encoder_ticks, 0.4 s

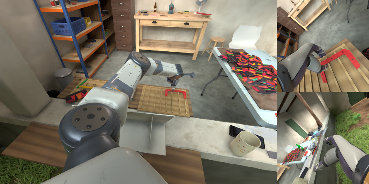R joints -8 33 24 139 -141 58 -92, 496 -313 312, 69 66 -30, 69 -72 -1, 96, tips 15 -12 123, 21 106 124, 4 106 125, -13 107 122, -28 104 102. L joints 81 52 -112 49 68 -44 70, 657 598 59, 1 -2 -100, -61 -79 1, 31, tips 15 -24 125, 24 -70 125, 7 -70 125, -10 -40 67, -22 -39 60. Torso joints 666. Base. Head 62 41. Camera 89 74 647, 35 67 -66, 89 -46 0
1953,2424,2321,3628,438,2704,997,96,15,-12,123,21,106,124,4,106,125,-13,107,122,-28,104,102,2971,2640,773,2605,2826,1553,2843,31,15,-24,125,24,-70,125,7,-70,125,-10,-40,67,-22,-39,60,666,0,0,2048,2759,2519

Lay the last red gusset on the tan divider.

1953,2424,2322,3627,440,2703,997,96,15,-12,123,21,106,124,4,106,125,-13,107,122,-28,104,102,2953,2579,787,2525,2844,1544,2812,32,15,-24,125,24,-70,125,7,-70,125,-11,-40,66,-21,-40,59,666,0,0,2048,2759,2519
